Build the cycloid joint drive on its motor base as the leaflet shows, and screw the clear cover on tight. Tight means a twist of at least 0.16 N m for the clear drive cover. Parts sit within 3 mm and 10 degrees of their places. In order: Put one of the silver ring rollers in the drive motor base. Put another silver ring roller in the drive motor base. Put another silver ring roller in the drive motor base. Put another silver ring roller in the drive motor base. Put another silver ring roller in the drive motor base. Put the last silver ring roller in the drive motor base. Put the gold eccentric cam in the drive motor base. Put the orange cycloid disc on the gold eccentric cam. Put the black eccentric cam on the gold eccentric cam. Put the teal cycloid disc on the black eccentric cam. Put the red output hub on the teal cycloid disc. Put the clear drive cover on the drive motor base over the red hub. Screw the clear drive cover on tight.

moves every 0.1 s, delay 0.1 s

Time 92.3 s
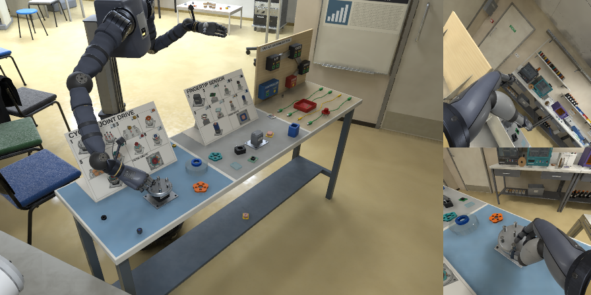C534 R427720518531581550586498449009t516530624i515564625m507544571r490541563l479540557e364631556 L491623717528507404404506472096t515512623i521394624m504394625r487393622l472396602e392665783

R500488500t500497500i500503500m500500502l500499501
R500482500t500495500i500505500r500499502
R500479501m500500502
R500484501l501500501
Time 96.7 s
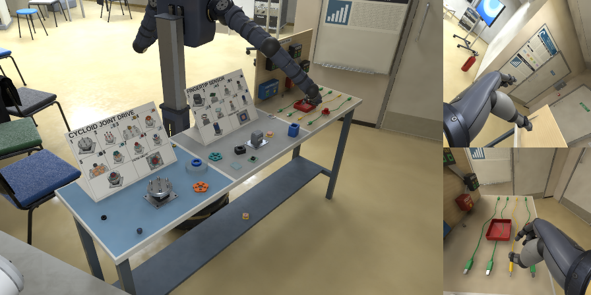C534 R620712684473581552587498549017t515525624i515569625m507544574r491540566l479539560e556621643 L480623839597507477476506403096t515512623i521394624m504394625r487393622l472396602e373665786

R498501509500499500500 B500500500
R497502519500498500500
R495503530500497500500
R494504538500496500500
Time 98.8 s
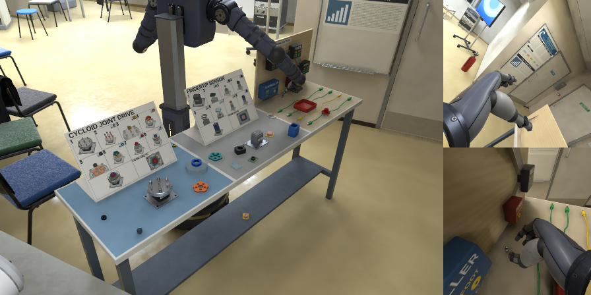C534 R606726753456581539566500575017t515525624i515569625m507544574r491540566l479539560e569639672 L480623839597507477476506403096t515512623i521394624m504394625r487393622l472396602e373665786

R493514507
R491517509t500504500i500497500m500500499r499500499l500500499
R492516508t500503500m499500500r499500500l500499500
R494513506t500504500i500496500
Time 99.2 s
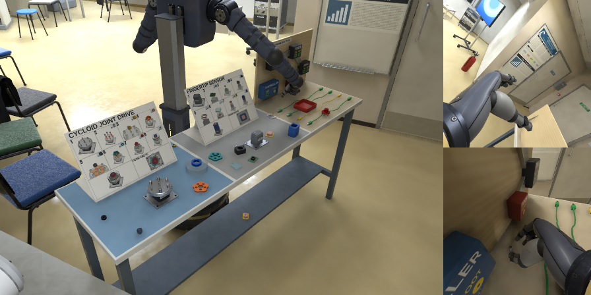C534 R603732756455581538565500576015t515526624i515568625m507544574r490540566l479539559e567643675 L480623839597507477476506403096t515512623i521394624m504394625r487393622l472396602e373665786

R496509504t500503499i500497499m500500499r500500499l500500499
Rt500502500i500498500m500500501r500501500l500501500
R499501500t500502500i500497500m500500499r500500499
Rt500500501i500499501m500500501r500500501l500500501
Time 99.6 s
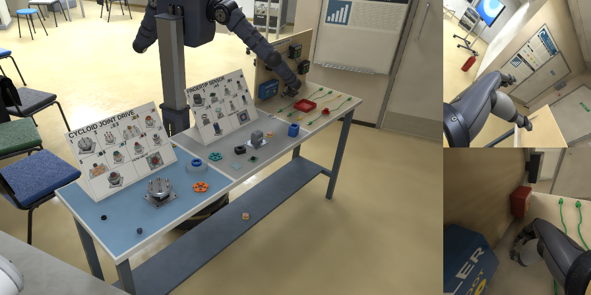C534 R601735757455581538565500576010t515530624i516565625m506544574r490540565l479539559e566646678 L480623839597507477476506403096t515512623i521394624m504394625r487393622l472396602e373665786

Rt500503500i500496500
Rt500504500i500495500
Rt500505500i500494500
Ri500495500
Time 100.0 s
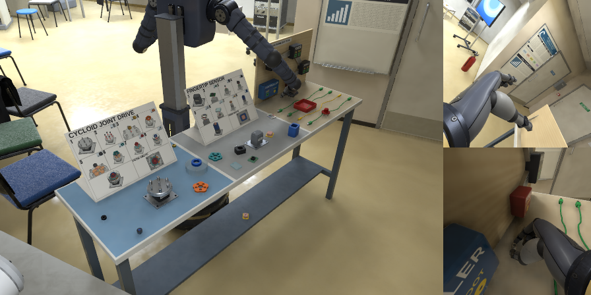C534 R601735757455581538565500576005t515533624i516560626m506544574r490540566l478539560e566646678 L480623839597507477476506403096t515512623i521394624m504394625r487393622l472396602e373665786

Rt500504500i501495500
Rt500502499i501497499
Rt500503499i501496499m500500498r500501498l501500498
Rt500505498i501494498m500500497r500500497
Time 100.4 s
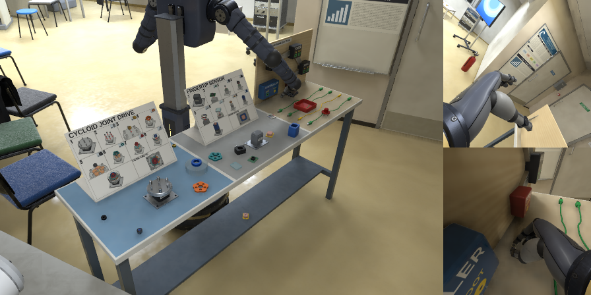C534 R601735757455581538565500576002t515534624i516558626m506544574r490540566l479539559e566646678 L480623839597507477476506403096t515512623i521394624m504394625r487393622l472396602e373665786

Rm500500497l501500497
Rt500505499m500500497r500500497
hold
hold
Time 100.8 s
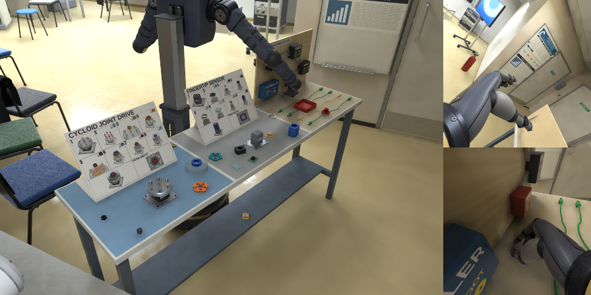C534 R601735757455581538565500576002t515534624i516557626m506544570r490540562l479539556e566646678 L480623839597507477476506403096t515512623i521394624m504394625r487393622l472396602e373665786

R500494500
R500488500
R500482500e504488488
R499476500e506483486
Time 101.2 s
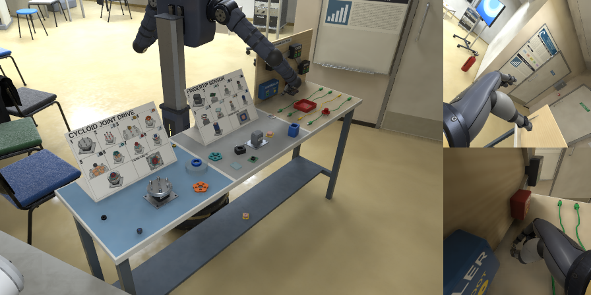C534 R601732757455581538565500576002t515534624i516557626m506544570r490540562l479539556e567644676 L480623839597507477476506403096t515512623i521394624m504394625r487393622l472396602e373665786

R500466500e510473483
R500458500e513465481
R499455500e513462483
R499456500t501505499i500495499m500500499r500501499l500501499
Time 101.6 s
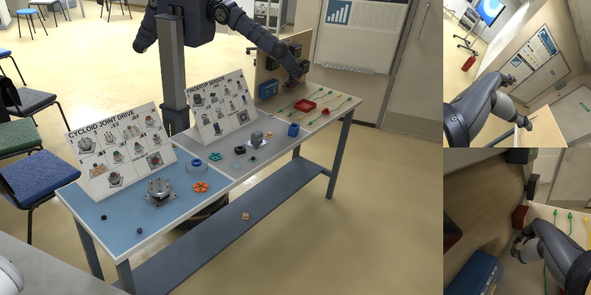C534 R601716757456581538565500576001t515534624i516557626m506544570r490540562l479539556e571633669 L480623839597507477476506403096t515512623i521394624m504394625r487393622l472396602e373665786

R499463500
R499472500
R500484500
hold
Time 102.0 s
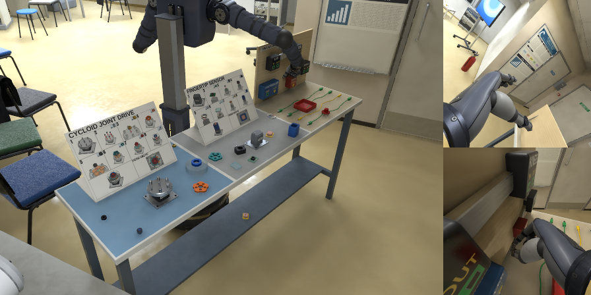C534 R601701757456581538565500576001t515534625i516557626m506544569r490541561l479540555e575618664 L480623839597507477476506403096t515512623i521394624m504394625r487393622l472396602e373665786

hold
hold
hold
R500499500 B497500495
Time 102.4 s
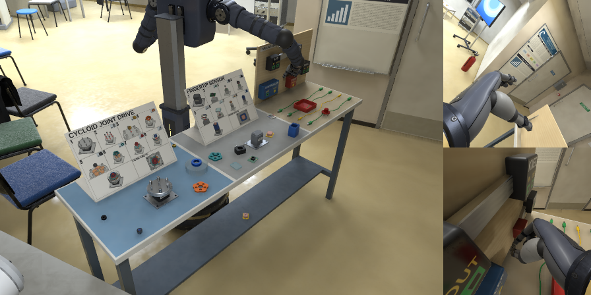C534 R601701757455581538565500576001t515534625i516557626m506544569r490541561l479540555e575617664 L480623839597507477476506403096t515512623i521394624m504394625r487393622l472396602e373665786

B492500487
B487500478
R499499497 B482500469
B477501461
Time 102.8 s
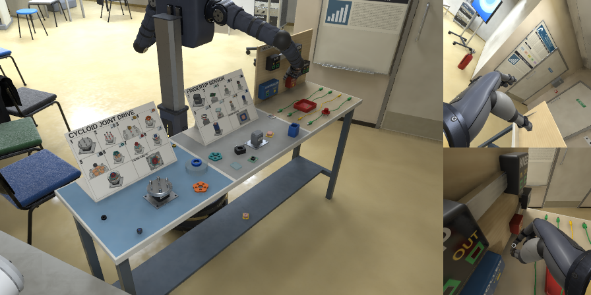C534 R601701747457581540569500573001t515534625i516557626m506544569r490541561l479540555e571617656 L484623835596507472471505404096t515512623i521394624m504394625r487393622l472396602e373665786

L500499497 B472501453
R499500498 B468501447
B464502440
R499499499 B461502433
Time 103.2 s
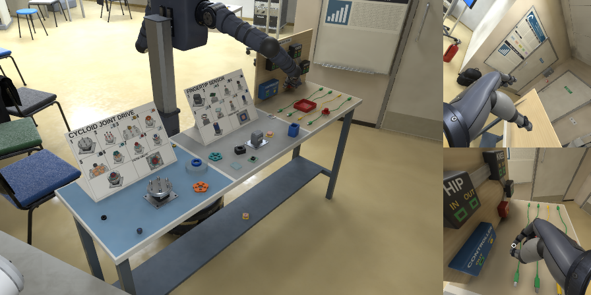C534 R593701707465581547581500559001t515534625i516557626m506544569r490541561l479540555e546617622 L494623814589507455455505411096t515512623i521394624m504394625r487393622l472396602e377665787

B458503429
R499499499 B456503425
L499500500 B455503423
B454503422
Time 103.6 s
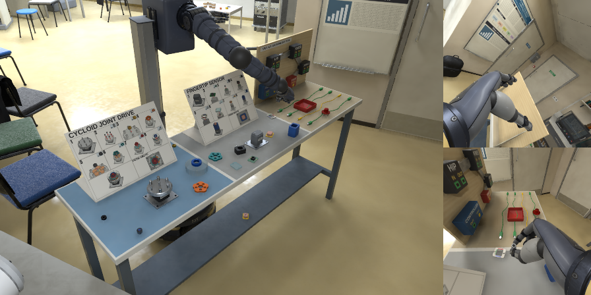C534 R577701665475581554591500542001t515534625i516557626m506544569r490541561l479540555e519617596 L501623790578507438438506422096t515512623i521394624m504394625r487393622l472396602e381665787

B453504420
B454504420
B455504424
B457503428
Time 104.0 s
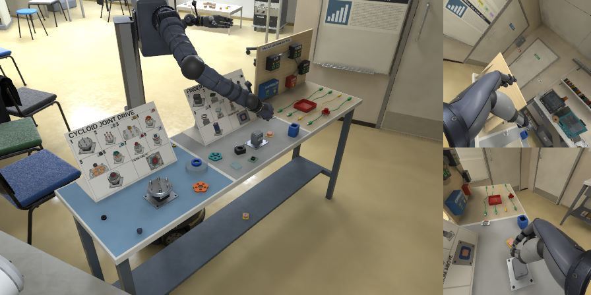C534 R545701620489581558598500518001t515534625i516557626m506544569r490541561l479540555e472617567 L503623760561507421420506440096t515512623i521394624m504394625r487393622l472396602e386665786

L500500502 B459503432
B462503435
B465503441
B469502449
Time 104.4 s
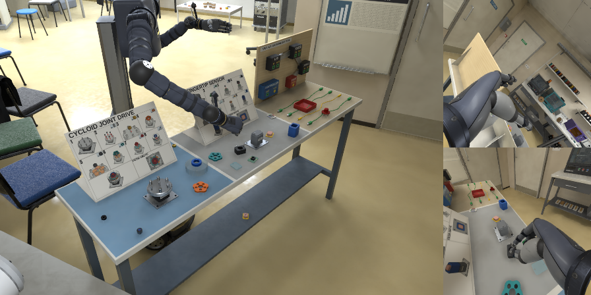C534 R510701588502581559600500497001t515534625i516557626m506544569r490541561l479540555e426617552 L499623734542507410409506458096t515512623i521394624m504394625r487393622l472396602e390665785

R501500501 B473502457
L501501502 B478502463
B483501471
R502500501 B489501481
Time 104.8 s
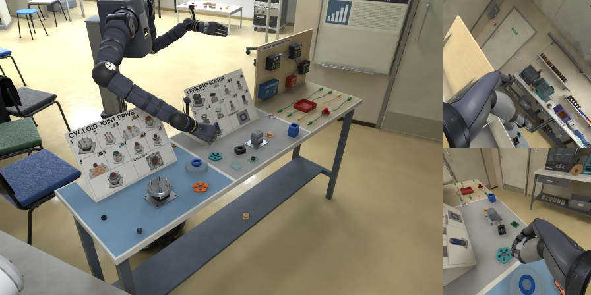C534 R485701573510581558599500484001t515534625i516557626m506544569r490541561l479540555e394617547 L492623719530507405405506470096t515512623i521394624m504394625r487393622l472396602e392665783

B494501489
R503501501 L503501502
hold
R501500501 L501500500
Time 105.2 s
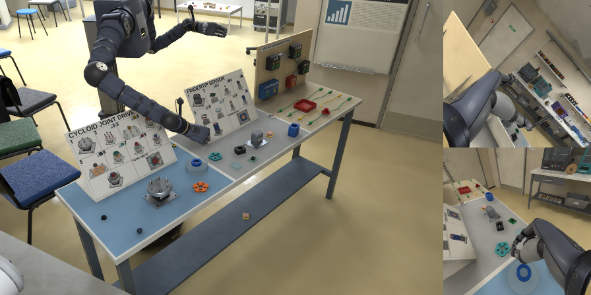C534 R481701571511581558598500482001t515534625i516557626m506544569r490541561l479540555e387618547 L491623717528507404404506472096t515512623i521394624m504394625r487393622l472396602e392665783

hold
hold
hold
hold
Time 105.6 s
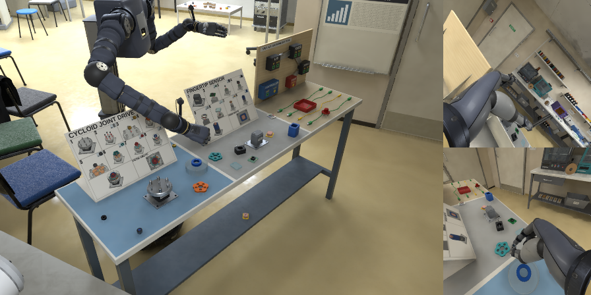C534 R480701570511581558598500481001t515534625i516557626m506544569r490541561l479540555e386617547 L491623716528507404404506473096t515512623i521394624m504394625r487393622l472396602e392665783

hold
R510505497500498500500 B500500500
R519511492500495500500
R525518486500492500500
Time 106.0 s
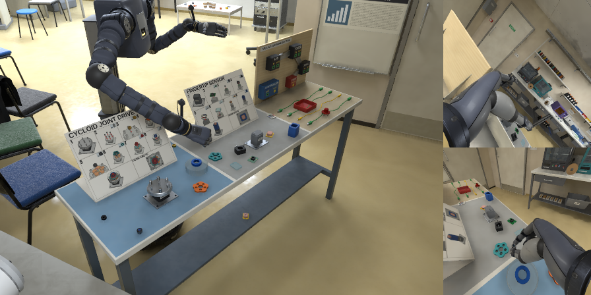C534 R483702569510581558599500483001t515534625i516557626m506544569r490541561l479540555e387619548 L491623716528507404404506473096t515512623i521394624m504394625r487393622l472396602e392665783

R526523479499492500500
R515526475498497500500
R498526471498504501500
R477517468496512501500
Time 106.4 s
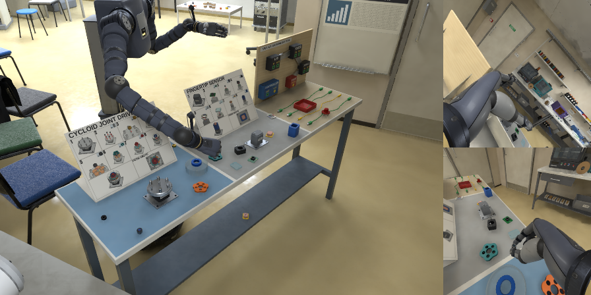C534 R491713560505581558600500491001t515534625i516557626m506544569r490541561l479540555e399633554 L492623716528507404404505473096t515512623i521394624m504394625r487393622l472396602e392665783

R462506468494519501500
R457499466493521501500
R459498465493521502500
R463498465493520503500
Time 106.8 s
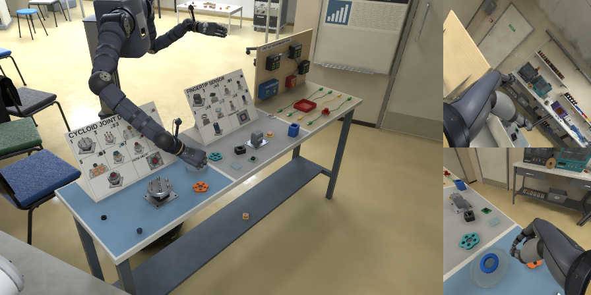C534 R473716542520587545592500460001t515534625i516557626m506544569r490541561l479540555e384625549 L491623716528507404404506473096t515512623i521394624m504394625r487393622l472396602e392665783

R465497465494519504500
R464496467496517503500
R463495469498514501500
R460494471501511500500
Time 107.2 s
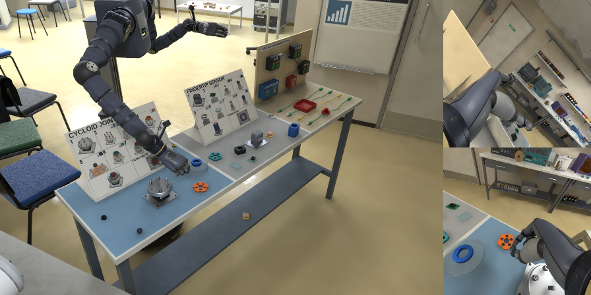C534 R460714529526590534580500440001t515534625i516557626m506544569r490541561l479540555e376617548 L492623716528507404404505473096t515512623i521394624m504394625r487393622l472396602e392665783

R459491472503509498500
R458490473505507496500
R457489474506504494500
R461494479506502493500e475513512
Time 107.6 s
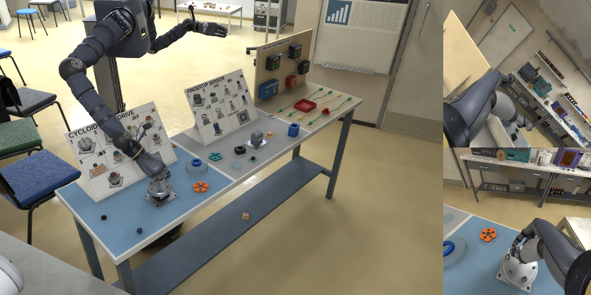C534 R440709515535587536571500430001t515534625i516557626m506544569r490541561l479540555e360615551 L491623716528507404404506473096t515512623i521394624m504394625r487393622l472396602e392665783

R466501483506501494500e484518512
R477508488505501496500
R488513493503501497500
R495511497
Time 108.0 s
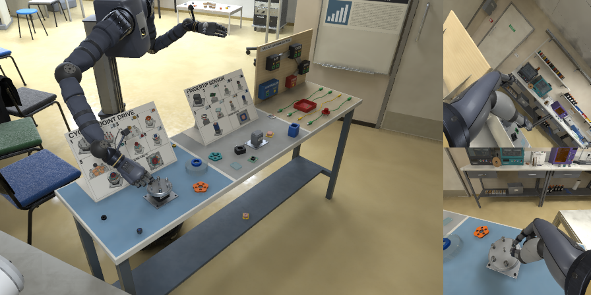C534 R430711509542581541570500428001t515534625i516557626m506544569r490541561l479540555e356621554 L491623716528507404404506473096t515512623i521394624m504394625r487393622l472396602e392665783

hold
hold
hold
R500500500
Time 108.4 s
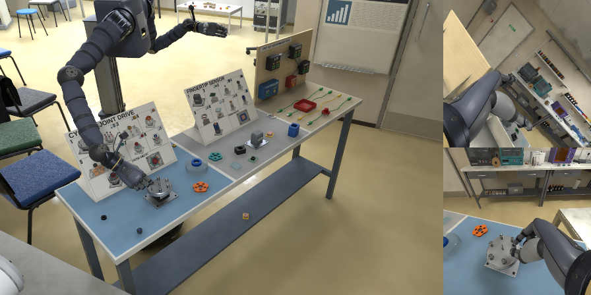C534 R430713509542581541570500428001t515534625i516557626m506544569r490541561l479540555e357625555 L492623716528507404404506473096t515512623i521394624m504394625r487393622l472396602e392665783

R500502499
R500504499
R500505499
R500505500
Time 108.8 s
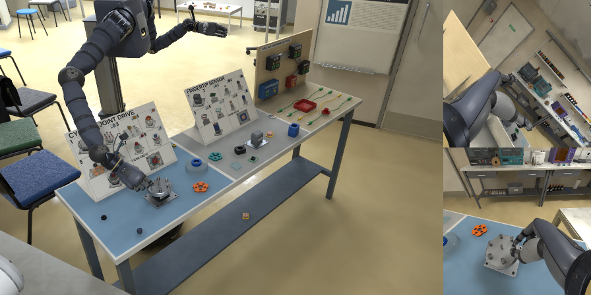C534 R430714508542581541570500428001t515534625i516557626m506544569r490541561l479540555e358626555 L492623716528507404404506473096t515512623i521394624m504394625r487393622l472396602e392665783

R500504500
R500504499
R500505500
R500506500
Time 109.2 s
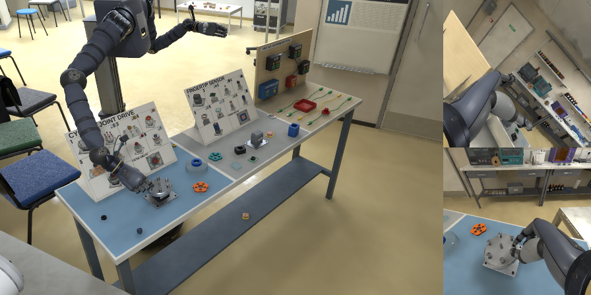C534 R430716508542581541570500428001t515534625i516557626m506544569r490541561l479540555e359628556 L491623716528507404404506473096t515512623i521394624m504394625r487393622l472396602e392665783

R500505500
R500505500
R500505500
R500505500
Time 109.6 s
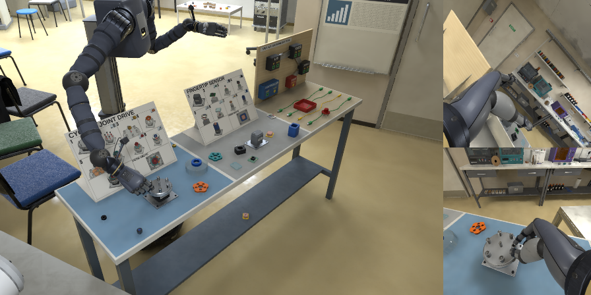C534 R430718508542581541570500428001t515534625i516557626m506544569r490541561l479540555e360630556 L491623716528507404404506473096t515512623i521394624m504394625r487393622l472396602e392665783

R500505500
R500505500
R500503500
hold
